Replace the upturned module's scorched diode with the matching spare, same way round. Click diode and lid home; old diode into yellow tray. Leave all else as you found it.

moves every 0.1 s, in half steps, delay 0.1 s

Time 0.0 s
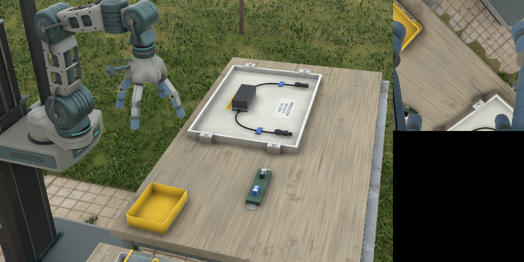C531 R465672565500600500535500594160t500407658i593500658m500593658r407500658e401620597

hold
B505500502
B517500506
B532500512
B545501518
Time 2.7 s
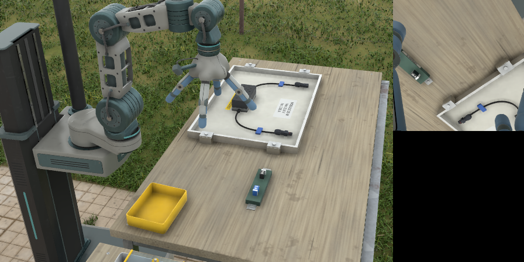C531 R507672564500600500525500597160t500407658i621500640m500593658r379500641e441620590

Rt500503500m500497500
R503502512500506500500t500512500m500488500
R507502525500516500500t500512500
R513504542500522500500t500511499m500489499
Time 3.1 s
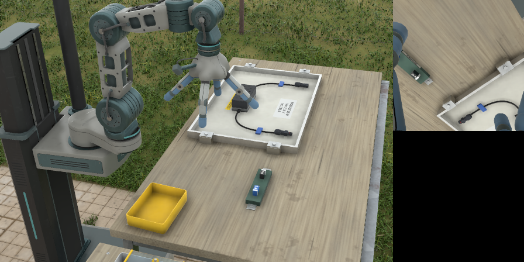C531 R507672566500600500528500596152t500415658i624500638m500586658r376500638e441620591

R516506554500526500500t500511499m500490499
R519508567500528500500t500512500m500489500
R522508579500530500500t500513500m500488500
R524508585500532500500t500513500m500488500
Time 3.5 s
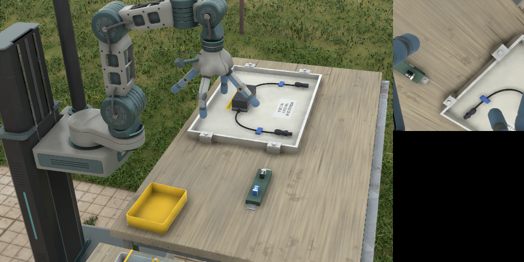C531 R511673578500600500546500589124t500430657i624500638m500573657r376500638e442620597

R524508587500534500500t500512500m500488500
R524508587500536500500t500512500m500488500
R526508586500538500500t500512500m500488500
R526508586500540500500t500506500m500488500
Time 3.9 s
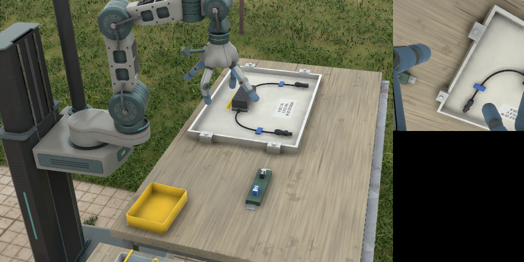C531 R516676596500600500568500574094t500446657i624500638m500558658r376500638e446620604

R524508587500540500500t500505500m500490500
R524506585500540500500t500504500m500495500
R524506585502542499500t500502500m500497500e520500538
R526506584502542499500t500509498i498500502m500487497r502500502
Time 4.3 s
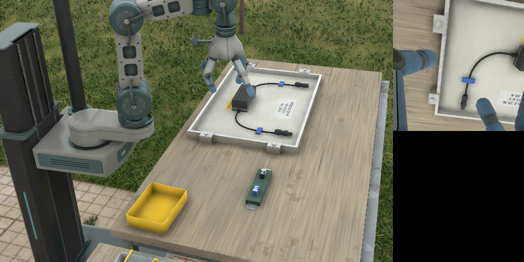C531 R522678615500600499587501550076t500453657i624500638m500548658r376500638e451620612

R522506585502542499500t500502499i500500499m500496499r500500499
R524508587500540500500t500499500m500501500
R524510585500540500500t500496501
R525512582501538498500
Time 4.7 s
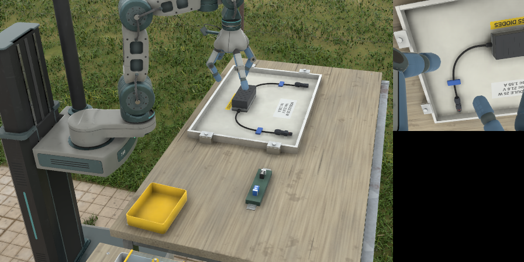C531 R527680633499600499598501521070t500455657i624500638m500544657r376500638e457620621

R526514584501538498500
R524518585502536499500
R523524583500534500500
R522532577500532500500
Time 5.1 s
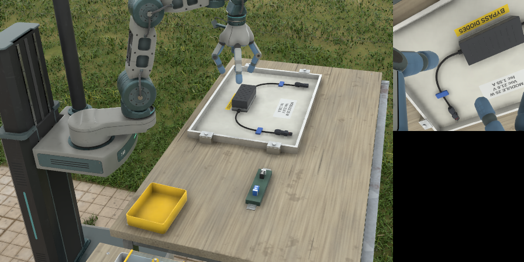C531 R532683651499600500600501494073t500454657i624500638m500546657r376500638e464622630

R521538573501530498500
R518544555501526498500
R511550534502522499500
R504546515500516500500
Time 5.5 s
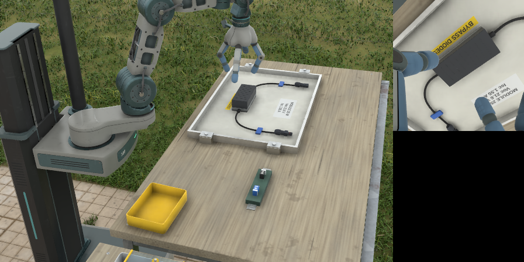C531 R536692665500600500596500473073t500454657i624500638m500546657r376500638e470624638

R501536504500510500500
R500520500
hold
hold
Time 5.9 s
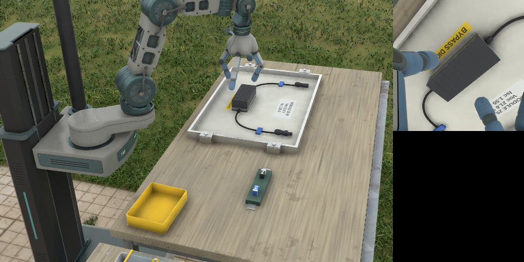C531 R536698666499600500594501467073t500454657i624500638m500546657r376500638e470625638

hold
hold
R503520495
R508542492500502500500
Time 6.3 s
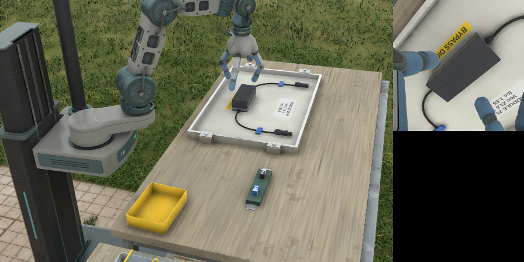C531 R536700665500600500595500467073t500454657i624500638m500546657r376500638e471625638

R510558489
R508562490t500504500m500496500
R504552493
R501538498t500504500m500496500
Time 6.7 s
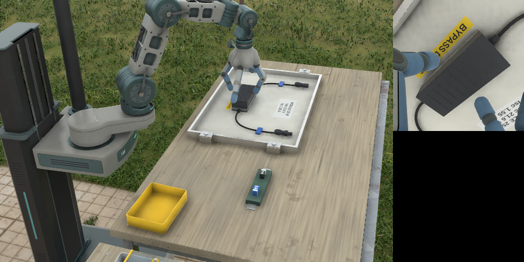C531 R538712664499600500594501466067t500457657i624500638m500543657r376500638e474626638

R500520500t500504500m500496500
Rt500504500m500496500
R500500500t500504500m500496500
R500500500t500504500m500496500
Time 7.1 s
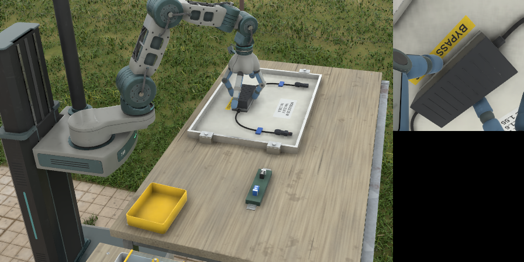C531 R538714664499600500594500466059t500462657i624500638m500539657r376500638e475626639

Rt500504500m500501500
Rt500504500
Rt500504500
Rt500504500
Rt500505498m500491498
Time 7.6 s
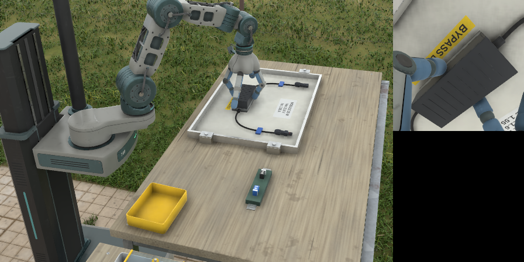C531 R538714664499600500594500467054t500467657i624500638m500540657r376500638e475626639

Rt500517492i497500503m500471489r503500503
Rt500529485i494500505m500455476r506500505
Rt500532482i493500506m500451470r507500506
Rt500532482i493500505r507500505
Ri493500505r507500505
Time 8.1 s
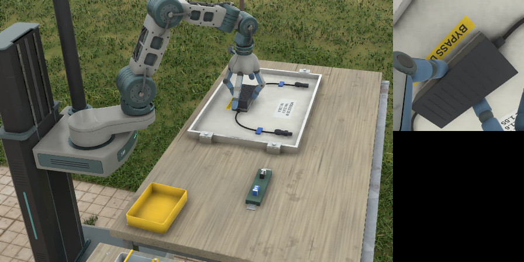C531 R538715664500600500594500467049t500469656i618500643m500537657r382500643e475626639

Ri493500505r507500505
Ri493500505r507500505
Ri493500505r507500505
Ri493500504r507500504
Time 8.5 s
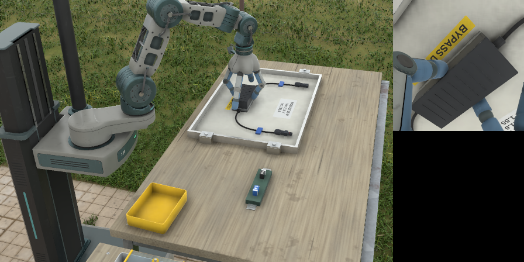C531 R538715664500600500594500467049t500469656i610500649m500537657r390500649e474626639

R501496498i493500504r507500504
hold
Ri494500503r506500503
hold
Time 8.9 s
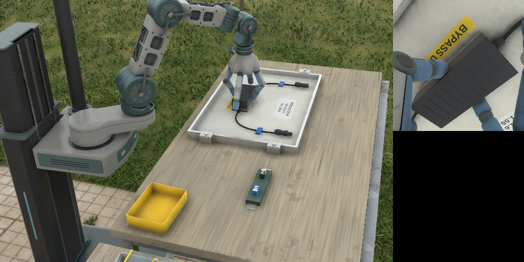C531 R538715664500600500594500467049t500469656i603500653m500537657r398500654e475626639

hold
R501492498i497500501r503500501
R501486498
R499478498
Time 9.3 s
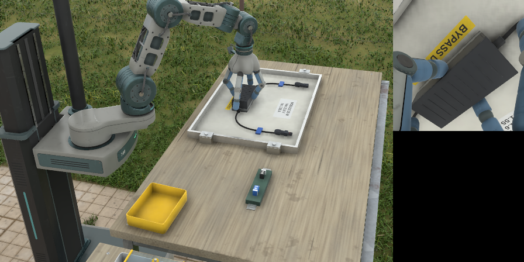C531 R538714664500600500594500467049t500469656i598500656m500537657r402500656e474626639

R500478500
R502468499500500500500
R508458498
R532458488
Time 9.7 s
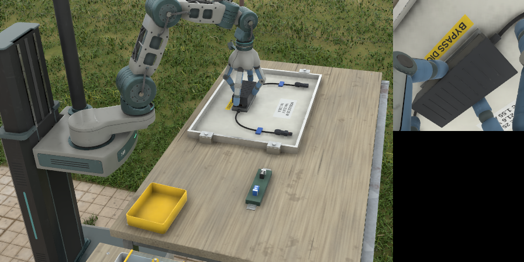C531 R538708663500600500594500466049t500470656i597500656m500537657r403500656e473626638

R559468479
R581484471
R587500469
R572524473t500531484m500451469
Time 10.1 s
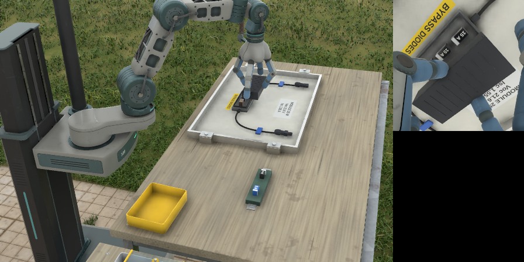C531 R551702659499600500594501466049t500470656i597500656m500537657r403500656e485632637

R549544481
R523548492
R508538498
R500522500
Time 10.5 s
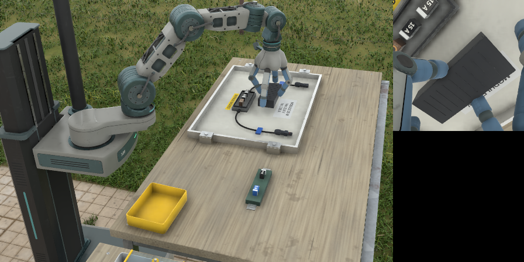C531 R560711655499600500594501466049t500470656i597500656m500537657r403500656e492638637

hold
hold
hold
R500510500498500499500
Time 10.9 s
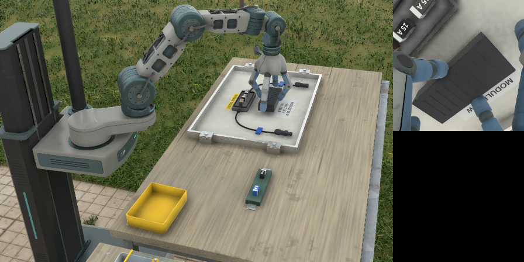C531 R560712656500600500594500466049t500470656i597500656m500537657r403500656e491637637

R500520500
R501520502
R500512500t500524489m500460479
Rt500508497m500485495
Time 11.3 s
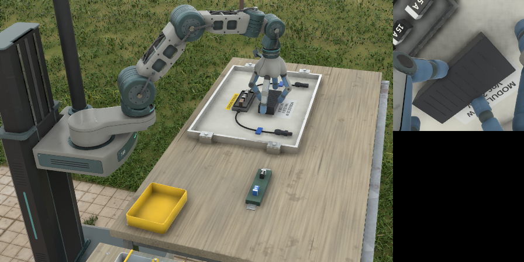C531 R560716656500600499594499466049t500470656i597500656m500537657r403500656e492638638

Rt500499500m500501500
R500502500t500497500m500503500
Rt500495500m500504500
Rt500491501i512500493m500505500r488500493
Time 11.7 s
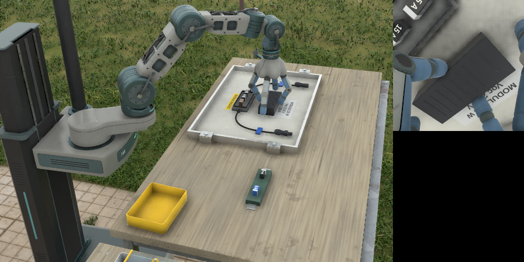C531 R560716656500600499594499466055t500467656i597500656m500540657r403500656e492638638

Rt500491501i518500490r482500490
Ri516500490m500501500r484500490
Ri516500489r484500489
hold
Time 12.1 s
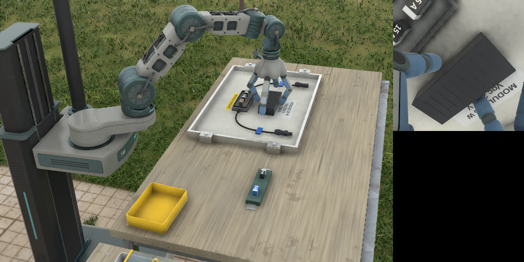C531 R560716656500600499594499466068t500457657i613500646m500544657r387500646e492638638

Ri508500494r492500494
hold
Ri502500498r498500498
hold
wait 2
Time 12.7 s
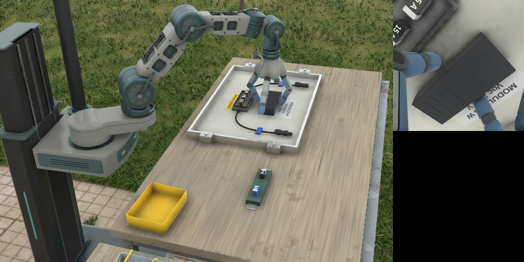C531 R560716656500600499594499466068t500457657i624500638m500544657r376500638e492638638

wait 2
R499482498
R498462499t500505500m500495500
R494452502t500511500m500489500
R487456505t500511500m500489500
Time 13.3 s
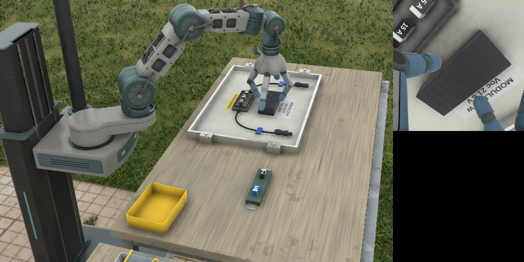C531 R560710655500600499594499466058t500462657i624500638m500539657r376500638e490637638

R476466510t500511500m500489500
R462478514t500511500m500489500
R456490515t500511500m500489500
R455498516t500502500m500496499
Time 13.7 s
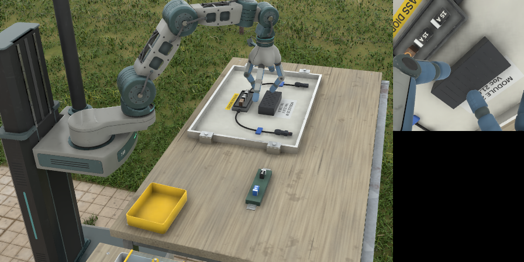C531 R553705658501600499594499466030t500477657i624500638m500526657r376500638e484632638

R455500516t500513494i498500502m500480490r502500502
R455502516t500503500i500500499m500496500r500500499
R455502516m500500503
R455502516502500501500t500496502m500506503
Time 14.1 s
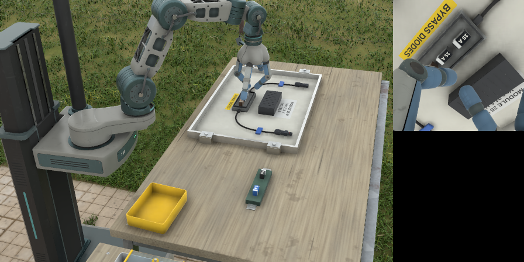C531 R543705661501600499594499466016t500482656i623500639m500517656r377500639e476627638

R458500515t500511494i498500502m500483491r502500502
R464500513t500501500i500500499m500499500r500500499
R474500511t500506498i498500501m500490496r502500501
R481500507t500509496i495500504m500486492r505500504
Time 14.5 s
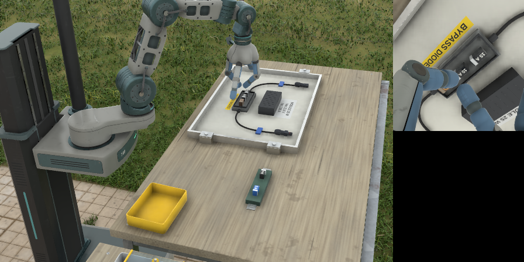C531 R536706664500600500594500466007t500486655i623500639m500512654r377500639e470625638

R490500503t500495503i501500499m500508504r499500499
hold
hold
hold
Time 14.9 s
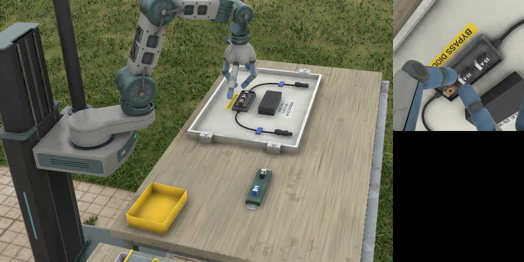C531 R535706665500600500594500466017t500482657i623500639m500517657r377500639e470624638

hold
hold
hold
R500500484
R502502467
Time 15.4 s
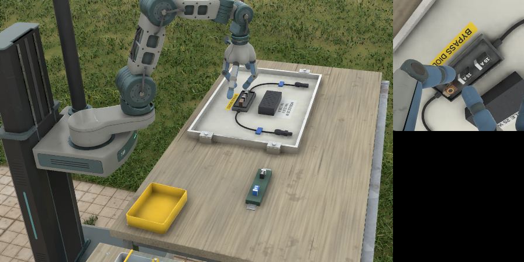C531 R535706664500600500594500467019t500481658i624500638m500519657r377500639e469624637

R503508454
R504516451
R502528468
R500540485
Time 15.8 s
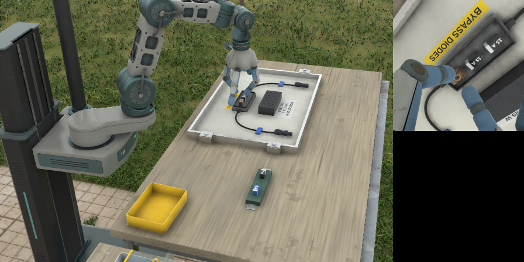C531 R535709655500600500594500466019t500481658i624500638m500519657r376500639e469624633

R499536498
R500526500t500505500m500495500
R499514498
R500506500t500506500m500495500
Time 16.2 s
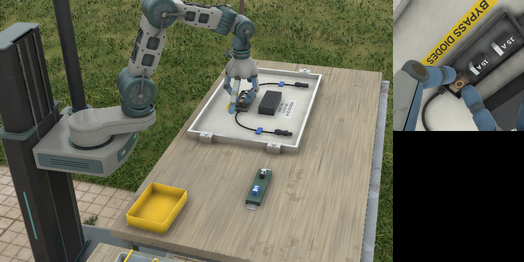C531 R535715655500600500594500466013t500485658i624500638m500517658r376500639e471624634

Rt500506500m500500499
R500500500t500502499m500499499
Rt500512492i498500502m500480488r502500502
Rt500523483i493500506m500462473r507500506
Rt500531476m500454460
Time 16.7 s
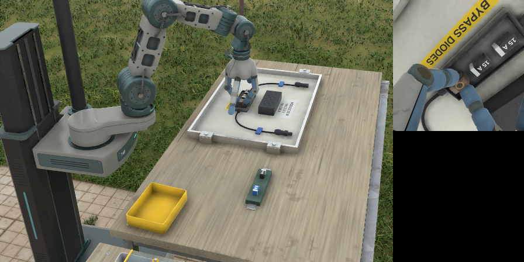C531 R535715655500600500594500466007t500488657i623500639m500515657r377500639e471624634

R500494500i493500505r507500505
R500490500i493500505r507500505
R500482500i493500505r507500505
R500472500i493500505r507500505
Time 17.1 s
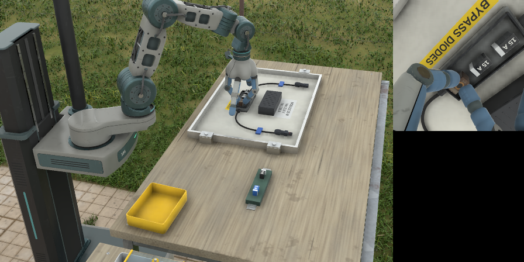C531 R535715655500600500594500466006t500489656i614500646m500514656r386500646e471624634

R498454499i493500505r507500505
R494446491t500529478i493500504r507500504
R485450467501498502500i493500504r507500504
R472454439501494502500
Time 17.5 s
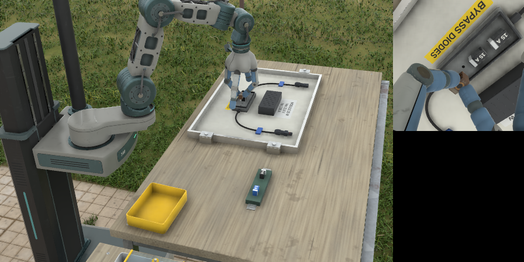C531 R535706654500600500594500467006t500489656i605500652m500514656r395500652e467623631

R459470414500490500500i495500503r505500503
R452488403500486500500
R451500399498484501500
R451502397499482502500
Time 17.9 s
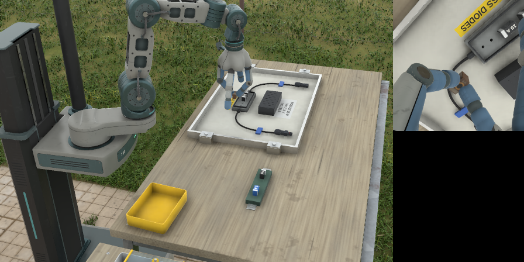C531 R526701635501600500597499474006t500489656i600500655m500514656r400500655e455620621

R451500397499480502500
R451500397501480502500
R451500397500478500500
R451500399498476501500
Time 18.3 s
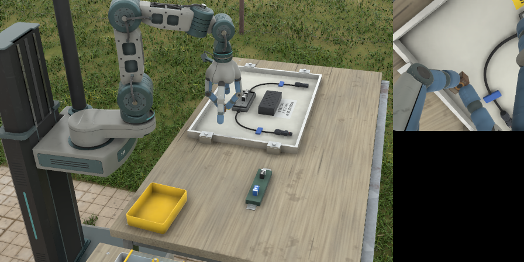C531 R516701614500600501599500489006t500489656i599500655m500514656r401500656e444620612

R451500399499476502500
R451500399499476502500
R451500397498474501500
R451498397498474501500
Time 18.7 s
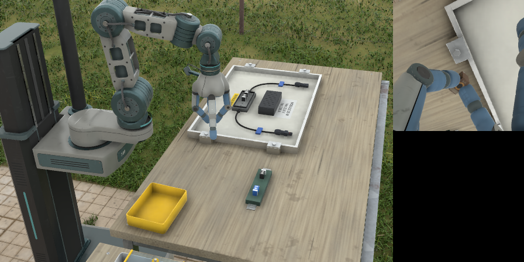C531 R505701592500600500600500507006t500489656i599500655m500514656r401500656e435621605

R451500397500474500500
R451500397500474500500
R451500399498474501500
R451498399498476501500
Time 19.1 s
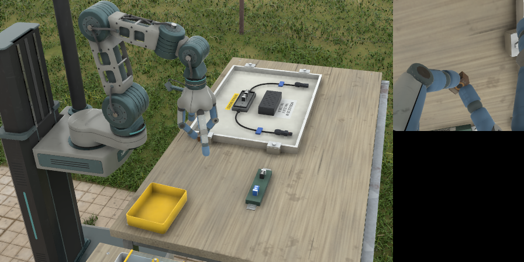C531 R495701570501600501596499526006t500489656i599500655m500514656r401500656e430621598

R451500399498476501500
R451500397498476501500
R451500397498478501500
R451500399498480501500
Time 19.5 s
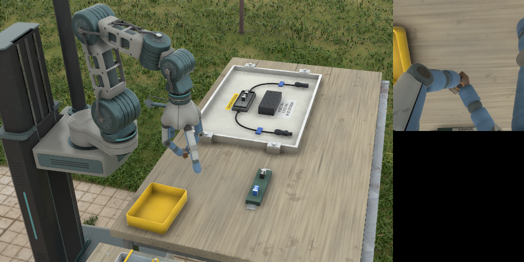C531 R485701549501600500590499543006t500489656i599500655m500514656r401500656e428620590

R451500399498480501500
R451500399498482501500
R455500406498484501500
R460504417498486501500
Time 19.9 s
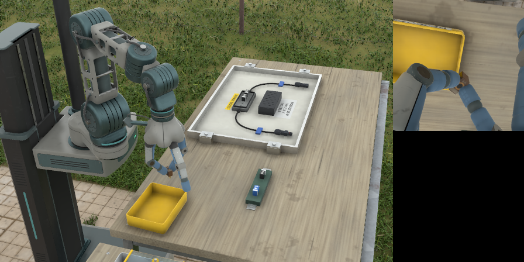C531 R474701527500600500583500555006t500489656i599500655m500514656r401500656e429620579

R472512441498490501500
R482518463
R494514483
R498504494500500500500
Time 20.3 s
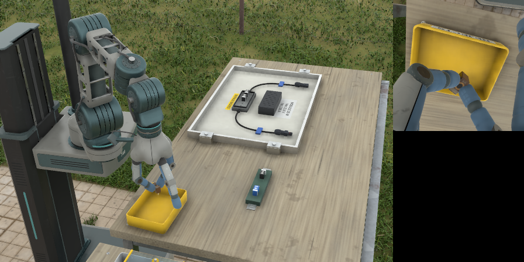C531 R469704516500600500580500560006t500489656i599500656m500514656r401500656e429620573

hold
R501500502
R501504502
R501516502
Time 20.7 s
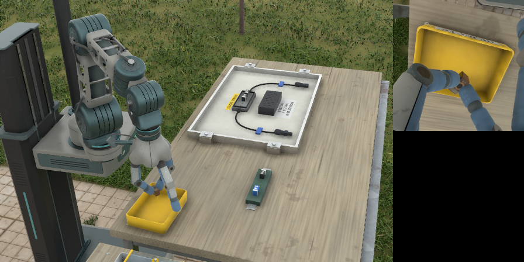C531 R469704516500600500580500560006t500489656i599500656m500514656r401500656e429620573

R502532501
R502546499
R502550499
R500542500
